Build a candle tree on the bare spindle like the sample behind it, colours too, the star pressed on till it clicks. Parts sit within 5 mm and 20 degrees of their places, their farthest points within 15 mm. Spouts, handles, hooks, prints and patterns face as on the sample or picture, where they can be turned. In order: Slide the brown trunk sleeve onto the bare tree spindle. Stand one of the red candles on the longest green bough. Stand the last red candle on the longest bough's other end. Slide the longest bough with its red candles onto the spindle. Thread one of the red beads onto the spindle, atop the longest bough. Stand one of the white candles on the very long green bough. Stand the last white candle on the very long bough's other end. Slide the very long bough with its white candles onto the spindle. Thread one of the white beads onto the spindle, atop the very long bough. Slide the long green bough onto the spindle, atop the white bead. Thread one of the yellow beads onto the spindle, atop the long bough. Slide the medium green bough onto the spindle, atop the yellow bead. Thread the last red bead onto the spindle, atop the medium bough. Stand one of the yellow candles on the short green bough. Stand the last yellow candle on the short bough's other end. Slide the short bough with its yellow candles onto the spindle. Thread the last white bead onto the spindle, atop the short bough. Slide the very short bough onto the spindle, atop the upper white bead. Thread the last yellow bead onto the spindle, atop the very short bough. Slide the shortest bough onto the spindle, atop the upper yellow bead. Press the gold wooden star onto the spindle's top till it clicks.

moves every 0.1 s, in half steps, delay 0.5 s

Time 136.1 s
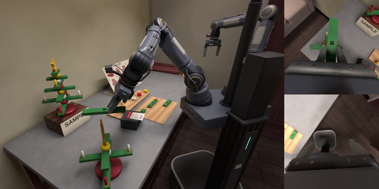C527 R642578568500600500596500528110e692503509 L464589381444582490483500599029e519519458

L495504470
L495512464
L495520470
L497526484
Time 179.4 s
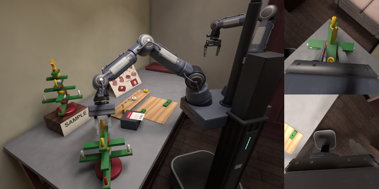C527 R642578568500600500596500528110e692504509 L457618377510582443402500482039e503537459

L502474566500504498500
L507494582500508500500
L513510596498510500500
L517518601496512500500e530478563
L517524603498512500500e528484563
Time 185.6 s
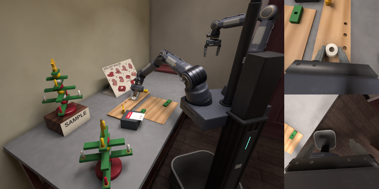C527 R642578568500600500596500528110e692503509 L479663539471573438410501544038e543571535

hold
L502476498e510484500
L502454492e514466500
L499436470502494502500
L496432440500490500500
L493438414500486500500
L491448398500484500500
L490452390500482500500
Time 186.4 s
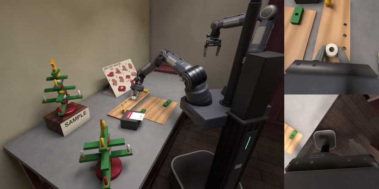C527 R642578568500600500596500528110e692503509 L479659538470573438410500544038e544567535

L488454390498482500500
L490454392498482500500e485454468
L488454390500484500500e485456466
L490454392500484500500
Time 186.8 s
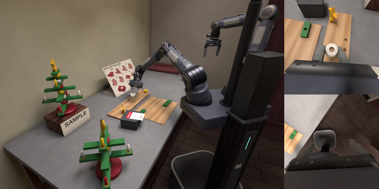C527 R642578568500600500596500528110e692503509 L477647522476573437406500535038e543552530

L490454390500482500500
L490454390500482500500
L490454390498482500500
L491456394498484500500
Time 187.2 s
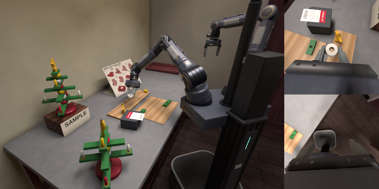C527 R642578568500600500596500528110e692503509 L475637500484573434403500523038e540541523

L488454390500484500500
L488454390500482500500e476476453
L490454392500482500500e479482457
L491454394498484500500
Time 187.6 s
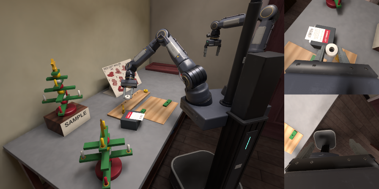C527 R642578568500600500596500528110e692503509 L472628477493573432401500511038e535533513

L491454394500484500500
L490454390500482500500
L490452390500482502500
L491454394498484502500
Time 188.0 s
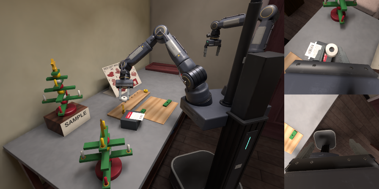C527 R642578568500600500596500528110e692503509 L469619454502573432400500498038e529527503

L491454394498484500500
L490454392500484500500
L490454392500484500500e464514451
L490454392500482500500
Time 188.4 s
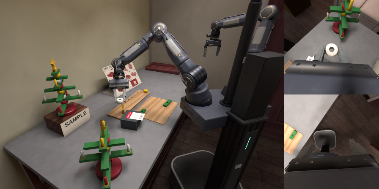C527 R642578568500600500596500528110e692503509 L467609432510574433401500486038e524524492

L491454394500482500500
L491456394500484502500
L493460404500486502500
L496466424498488500500
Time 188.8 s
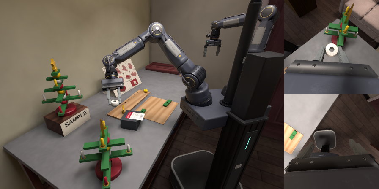C527 R642578568500600500596500528110e692504509 L464600410518573434403500474038e517525481

L496476448498492500500
L499488474
hold
hold
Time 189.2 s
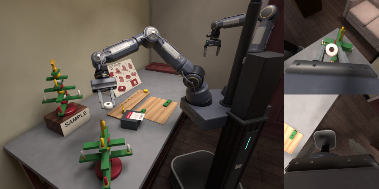C527 R642578568500600500596500528110e692504509 L461591389526573437407500462038e509531469

hold
hold
hold
L499500480
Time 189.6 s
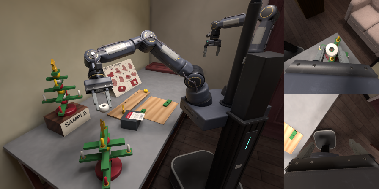C527 R642578568500600500596500528110e692504509 L460588382528573438409500459038e506533464

L497502462
L496508448
L496514450
L499522466
L502530486
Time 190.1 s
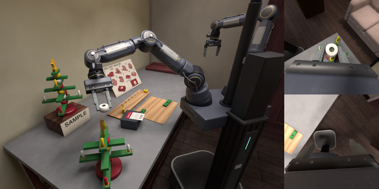C527 R642578568500600500596500528110e692504509 L460588381528573437409500459038e506534463

L502534498
L502536500
L502550500
L502564500e482532507
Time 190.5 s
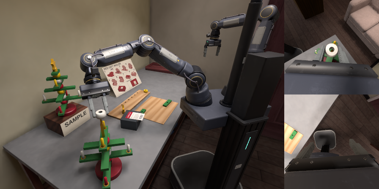C527 R642578568500600500596500528110e692504509 L459592371528573438409500459038e503539457

L502566500e482534507
L502558500e486528504
L504544500e490520500
L504528498502500500514e492516498
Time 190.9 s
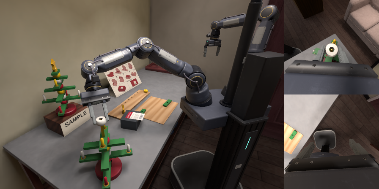C527 R642578568500600500596500528110e692504509 L459600371528573438409500459038e501542457

L502512498e496510498
Le498504498
L502500500
hold
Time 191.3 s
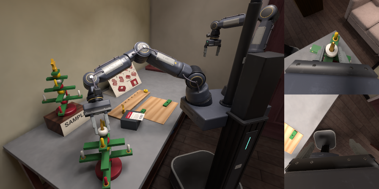C527 R642578568500600500596500528110e692504509 L459613371528573438409500459038e498548458

hold
hold
hold
hold
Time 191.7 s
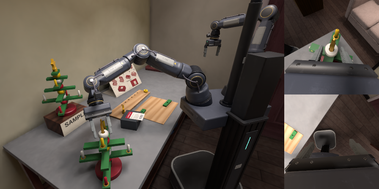C527 R642578568500600500596500528110e692503509 L459615371528573438409501459052e497549458

hold
L504498500
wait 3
L498484510
L493468522
L487454532
L487446534500496500487
L493434530500486500500
L505428526500476502500
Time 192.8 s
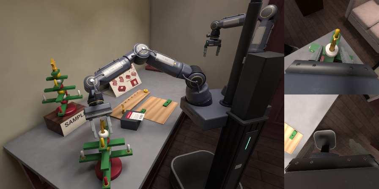C527 R642578568500600500596500528110e692503509 L459614372528573438409501459052e498548459

L529454543502468502500
L550490566502464502500
L563514586502462502500
L567524592502460500500
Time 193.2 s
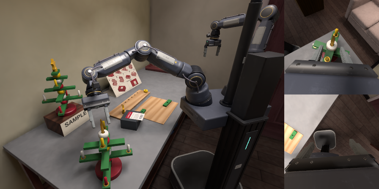C527 R642578568500600500596500528110e692503509 L456603379531573439410500455052e499544461

L569528596502460500500e520480549
L569528596502460502500e522480547
L569528596502460502500e523478545
L569528596502460502500e525476539
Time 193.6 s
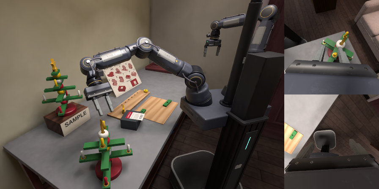C527 R642578568500600500596500528110e692503509 L464598392543575449424499435039e502540465

L567528596502460502500e527476535
L565528596502460502500e529476533
L565528596502460502500e531476531
L565528596502460502500e533474529
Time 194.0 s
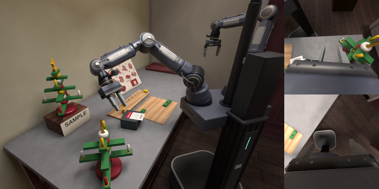C527 R642578568500600500596500528110e692504509 L478604412555576464445499416039e507535475

L567528596502460502500e535474527
L565526596502460504500e535474525
L563528598502460504500
L561526594500462502500
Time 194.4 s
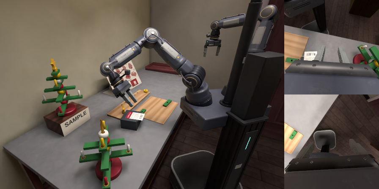C527 R642578568500600500596500528110e692503509 L492611432561577481471499404039e513530482

L561528596500462502500
L561526594500462502500
L561526594500460502500e541480521
L561528596500460504500e541482521
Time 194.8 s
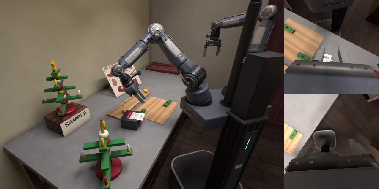C527 R642578568500600500596500528110e692503509 L505617452562578499499500400039e521524488

L559526594500462504500e541482519
L559526592500462502500e541484517
L559528594500460502500e541486517
L559528594500460502500e541488517
